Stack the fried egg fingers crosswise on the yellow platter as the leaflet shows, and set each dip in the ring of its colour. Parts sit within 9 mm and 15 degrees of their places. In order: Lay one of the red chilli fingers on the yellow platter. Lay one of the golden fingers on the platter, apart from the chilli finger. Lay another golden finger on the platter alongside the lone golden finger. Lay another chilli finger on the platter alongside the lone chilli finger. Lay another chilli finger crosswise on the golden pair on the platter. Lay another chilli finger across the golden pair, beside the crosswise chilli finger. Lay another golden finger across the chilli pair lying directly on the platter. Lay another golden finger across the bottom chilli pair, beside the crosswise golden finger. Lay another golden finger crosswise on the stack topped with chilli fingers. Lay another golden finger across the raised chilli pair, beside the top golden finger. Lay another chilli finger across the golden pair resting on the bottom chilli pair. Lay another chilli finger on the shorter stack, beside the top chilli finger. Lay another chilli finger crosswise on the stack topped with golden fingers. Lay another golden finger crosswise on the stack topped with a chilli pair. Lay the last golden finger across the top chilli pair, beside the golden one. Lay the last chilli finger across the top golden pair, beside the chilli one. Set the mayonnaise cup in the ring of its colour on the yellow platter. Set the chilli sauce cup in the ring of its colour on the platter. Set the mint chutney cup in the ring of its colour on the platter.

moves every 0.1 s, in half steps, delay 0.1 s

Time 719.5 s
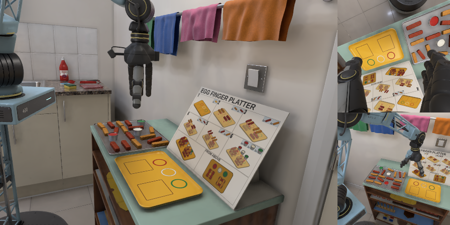C515 R479539446500600500495500600152t500408676i530590678m500590678r470590678e380411456

hold
R496492506500498500500
R489480517500496500500
R477458539500490500500
R460438563500484500500
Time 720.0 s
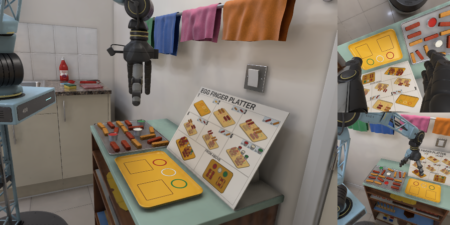C515 R478537448500600500493500600152t500408676i530590678m500590678r470590678e378410457

R447428585500476500500
R438434599500472500500
R434456607500470500500
R435478609500470500500
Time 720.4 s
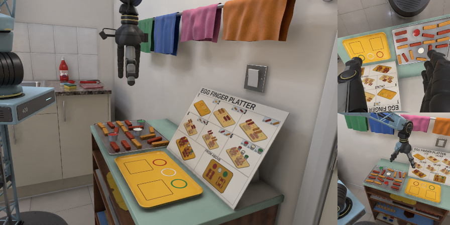C515 R469525463500600500479500598152t500408676i530590678m500590678r470590678e364405468

R436494602501472502500
R445504590501476502500
R458512570501482502500
R471518548501488502500
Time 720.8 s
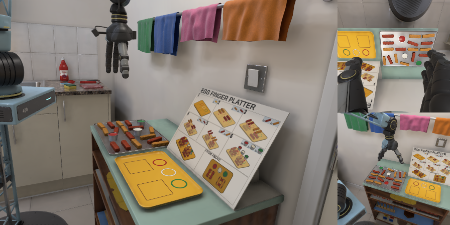C515 R455523485501600499459501591152t500408676i530590678m500590678r470590678e351402478

R484516525501492502500
hold
hold
hold
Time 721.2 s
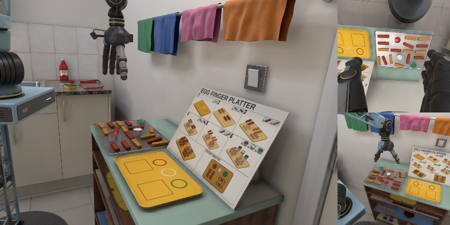C515 R452525490500600499455501589152t500408676i530590678m500590678r470590678e349402480

hold
Ri500503499r500503499
Ri500513494r500513494
Ri500520490r500520490
Ri500528482r500528482
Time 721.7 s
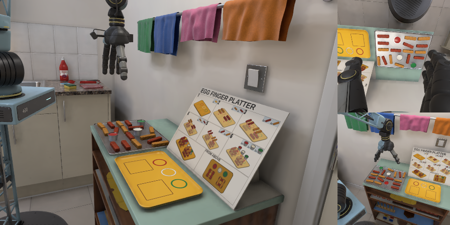C515 R452525490500600499455501589152t500408676i530592678m500590678r470592678e349402480

Ri500522485r500522485
Ri500515489r500515489
Ri500507494r500507494
hold
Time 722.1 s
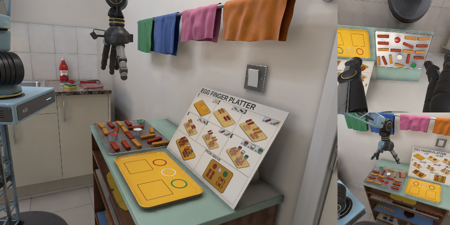C515 R452525490500600500455500589152t500407676i530622659m500590678r470622659e349402480

hold
R501496502500502500500t500504500m500496500
R501490508502506499500t500507500m500493500
R500486517502514499500t500510500m500490500
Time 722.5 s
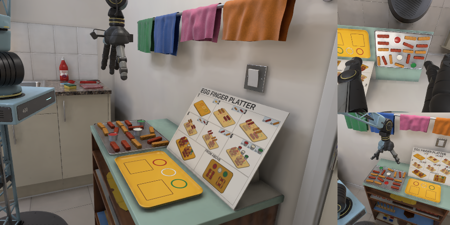C515 R452525490500600499455500589152t500407676i530621661m500590678r470621661e349402480

R502486527500522500500t500511500m500490500
R504492537500528500500t500510499m500490499
R506502543500534500500t500508499m500490499
R505518545500536500500t500507499m500490499
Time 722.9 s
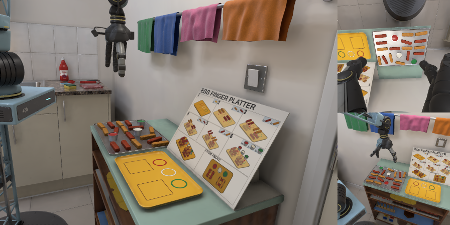C515 R452522494500600500465500594135t500419676i530620661m500578679r470620661e349402481

R503532546502536499500t500506500m500489500
R503546546503536501500t500507500m500489500
R504554548503538501500t500507500m500488500
R505562547502538499500t500508500m500488500
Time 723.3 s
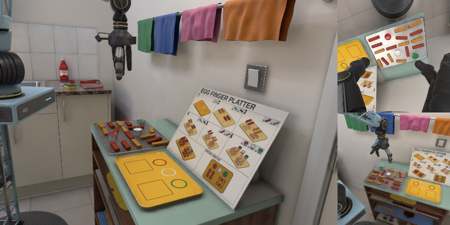C515 R453528504500600500494500600112t500428676i530620661m500563678r470620661e354403479

R505566547502536499500t500509500m500488500
R503566546502536499500t500509500m500489500
R505566545502538499500t500509500m500489500
R505566545501538497500t500509500m500488500
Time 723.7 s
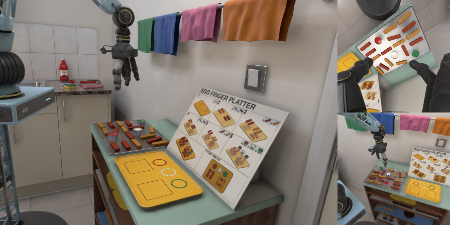C515 R453541514500600501520500598089t500437676i530620661m500549678r470620661e367405477

R503566546501536497500t500509500m500488500
R504566548502536499500t500509500m500488500
R504566548502536499500t500510500m500489500
R505566547502536499500t500511500m500489500
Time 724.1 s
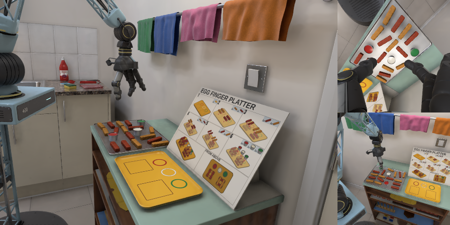C515 R454555524500600501545499589066t500446676i530620661m500536678r470620661e380409478

R503566546501538497500t500512500m500496500
R505566545501538497500t500512500m500496500
R503566546502536499500t500512500m500496500
R504564548502536499500t500512500e556532540
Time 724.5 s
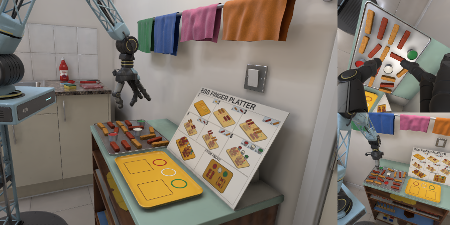C515 R455569533501600501567499574045t500459676i530620661m500527678r470620661e392414485

R505564545500536500500t500512499
R504558544501534497500t500508498i500503497m500488497r500503497
R503548540501532497500t500501500i500504496m500500501r500504496
R501534530501524497500t500502501m500502501
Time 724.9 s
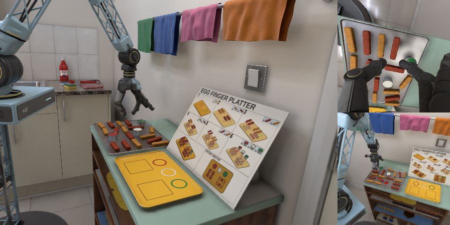C515 R456582543501600501584499555027t500471676i530620661m500522677r470620661e403421494

R502522521500516500500t500505499i500504496m500496498r500504496
R502512510500508500500t500503500i500503497m500503500r500503497
hold
Ri500503497r500503497
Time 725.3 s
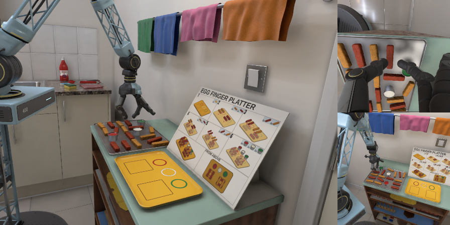C515 R456587547501600500590499543022t500474675i530619662m500519677r470619662e406424500

Ri500503497m500502501r500506494
Ri500503497r500507494
R497504499
R494510496i500505496r500503497
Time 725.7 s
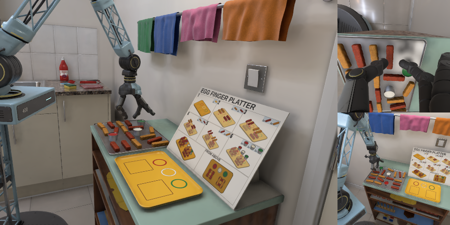C515 R456587547502600501590498543026t500474676i530616664m500524678r470619662e406424500

R492520495i500506495r500503497
R491526493
R493524494i500505496
R497516497i500505496r500505496
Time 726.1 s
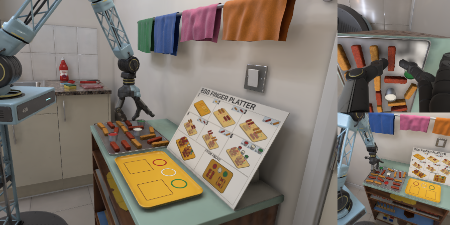C515 R455591546501600501590498543026t500474676i530618663m500523678r470621661e408425501

R500508500i500505496
R503504501i500504497
R508500503r500501499
R512500504
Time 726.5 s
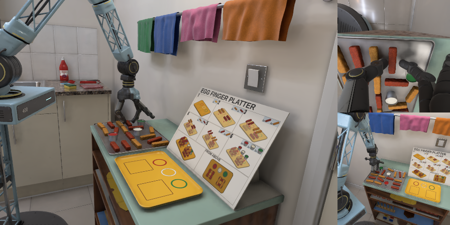C515 R455593546502600501590498543026t500474676i530623658m500523678r470625657e409426502

R513500506
R510500505
R503498501
R495498498
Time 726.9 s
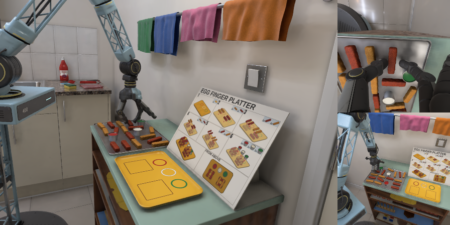C515 R457593547501600500590499543026t500474676i530624658m500523678r470625657e410427503

R492500497
R495500498
hold
hold
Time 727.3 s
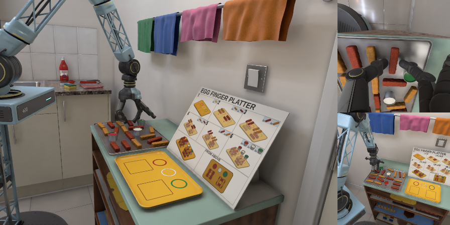C515 R456593547502600501590498543026t500474676i530624658m500523678r470625657e409427502

R499502503500508500500t500501500m500499500
R498504505500514500500i500500499m500498499r500499501
R498506505500512500500i500501499m500499500r500500499
R498506501i500501499m500498500r500499501
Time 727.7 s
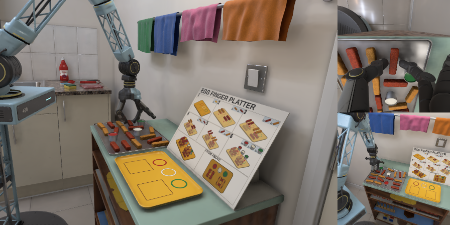C515 R456594547502600501592498539025t500475675i530623658m500523678r470625657e409427504

R500506500i500502498m500499500r500498501
R500504500t500502500i500503497m500498500r500501499
R500502500t500504500m500495500r500501499
hold
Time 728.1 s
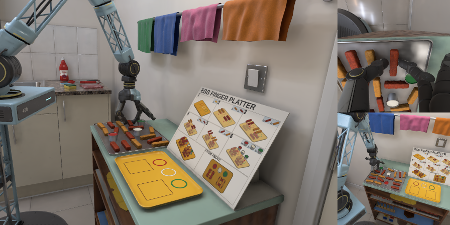C515 R456595548502600500593498537023t500475675i530621660m500521678r470623658e410427505

Rt500504500m500495500
Rt500504500m500495500
Rt500505500m500494499
Rt500505500m500493499
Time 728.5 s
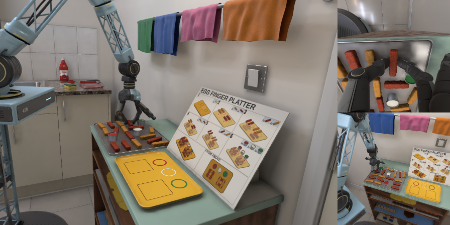C515 R456595547502600500593498537018t500478676i530621660m500519679r470625656e410427505

Rt500502499m500496498r500499501
R500498500i500503498m500495498r500498502
R500492500t500502499i500502498r500497503
R500482500r500497503
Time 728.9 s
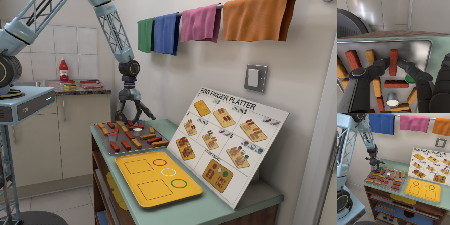C515 R456594547502600500593498537017t500478676i530622660m500518679r470624658e410427505

R499470498i500499501m500495499r500497502
R502454489i500498502r500499500
R506444476
R513450450i500500499r500500501
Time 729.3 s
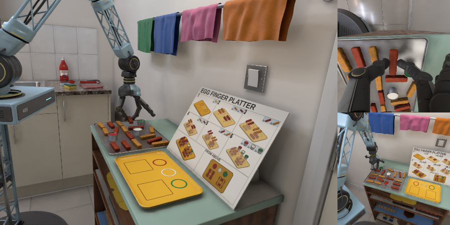C515 R456589547502600500593498537017t500478676i530622659m500518679r470620661e406424502

R517468423i500501499
R525488392500498500500
R531496374i500499501r500499501
R532500366500498500500
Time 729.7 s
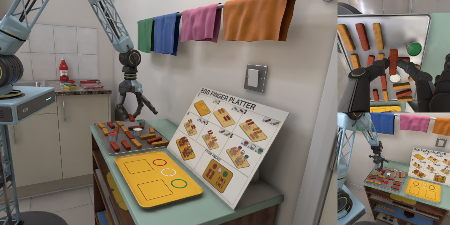C515 R460582529502600501593498538016t500478676i530622659m500518679r470620661e401419492

R532500366e503500426
R532500366498498501500
R534500365498498501500
R532500366498498501500
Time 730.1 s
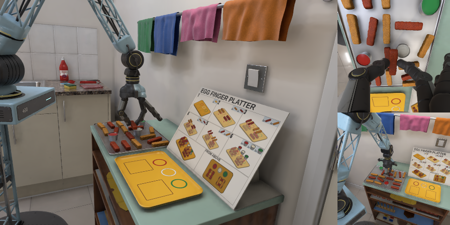C515 R467582502502600501592498539016t500478676i530620661m500518679r470620661e402419477

R531500364
R531500364500498500500
R534500365
R532500366497498499500
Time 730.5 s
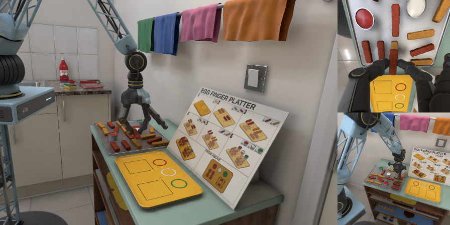C515 R474582474501600501592498540016t500478676i530620661m500518679r470620661e402420463

R532500366497498499500
R532500366e502522428
R532500366500498500500
R530500366
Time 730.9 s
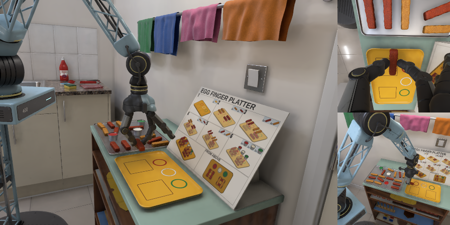C515 R480582451502600501591498541016t500478676i530620661m500518679r470620661e403424449

R532500367497498499500
R532500367497498499500
R530504368
R528516378500498500500
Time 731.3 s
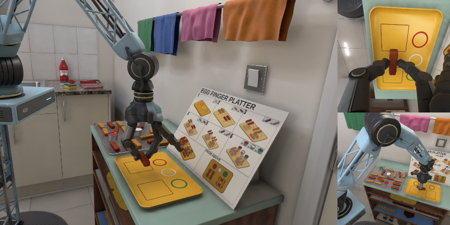C515 R486582423501600501590498543016t500478676i530620661m500518679r470620661e404430435

R524528396
R519530426
R512524453
R505512479
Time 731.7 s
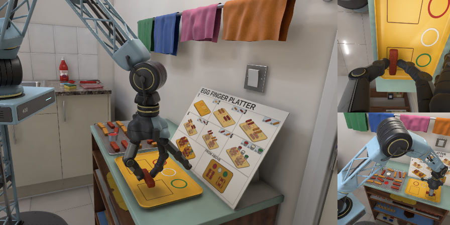C515 R492587401501600502590498544016t500478676i530620661m500518679r470620661e408439423

hold
hold
R499500503
R500500500499498498500
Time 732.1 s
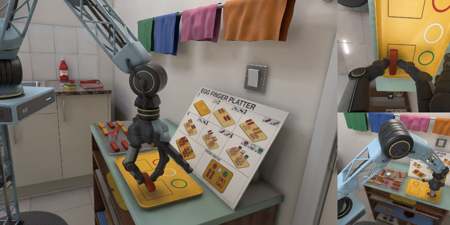C515 R492588399501600501590498544016t500478676i530620661m500518679r470620661e409441422

R500500500
hold
hold
R499510503495502498500
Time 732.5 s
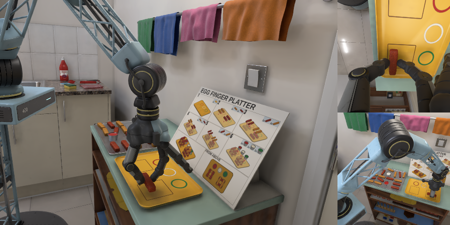C515 R492588399502600501590498544016t500478676i530620661m500518679r470620661e408440422

R496520506490502495500
R497528508492500497500
R499526503
R499520498t500502500i500501499m500498499r500501499
